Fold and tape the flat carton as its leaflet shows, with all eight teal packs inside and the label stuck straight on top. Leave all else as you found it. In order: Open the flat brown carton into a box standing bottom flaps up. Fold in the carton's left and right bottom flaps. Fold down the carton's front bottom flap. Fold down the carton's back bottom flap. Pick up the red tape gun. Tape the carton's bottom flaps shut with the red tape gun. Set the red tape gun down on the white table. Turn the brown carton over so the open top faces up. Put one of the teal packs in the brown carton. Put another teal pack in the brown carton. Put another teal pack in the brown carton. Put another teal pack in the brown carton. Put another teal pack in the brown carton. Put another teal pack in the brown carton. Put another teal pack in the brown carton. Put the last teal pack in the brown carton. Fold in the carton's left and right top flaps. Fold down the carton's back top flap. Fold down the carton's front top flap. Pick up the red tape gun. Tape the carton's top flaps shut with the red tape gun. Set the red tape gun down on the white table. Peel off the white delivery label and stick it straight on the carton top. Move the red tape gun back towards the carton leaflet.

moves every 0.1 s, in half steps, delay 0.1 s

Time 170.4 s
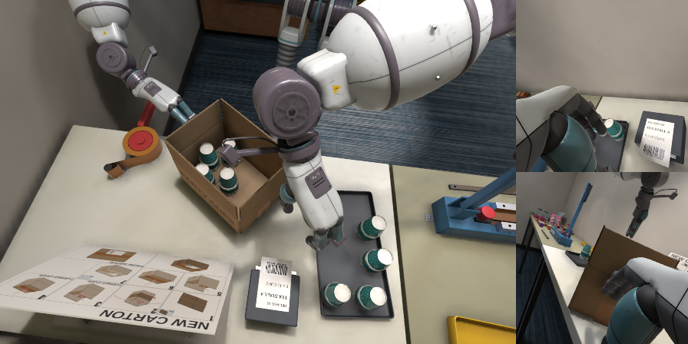C563 R455679379541589482561459432110t522493653i530623655m506624654e395577491 L532632284500600501437499578054t522479653i530405654m506404655e614546356

L584520406497494501500
L579544413e514538497
L565574427499498502500e501548496
L550598444497498501500e493560495
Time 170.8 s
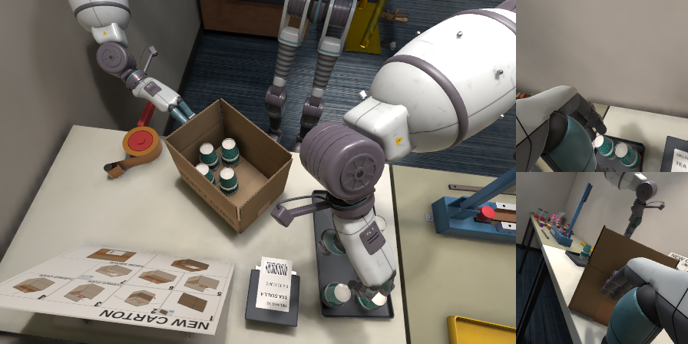C563 R455679379541589482561459432110t522493653i530623655m506624654e395576491 L549636264499600500434499575054t522479653i530405654m506404655e619551355

L529622469e484572496
L512624485e477572498
L500578496
L497528501
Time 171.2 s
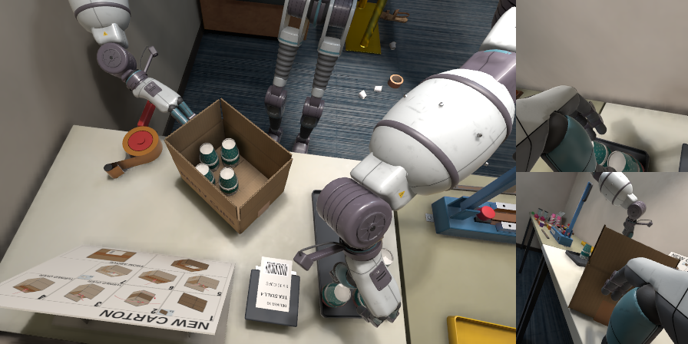C563 R455679379541589482561459432110t522493653i530623655m506624654e395577491 L557659256499600500434499575054t522479653i530405654m506404655e616565355

hold
hold
hold
hold
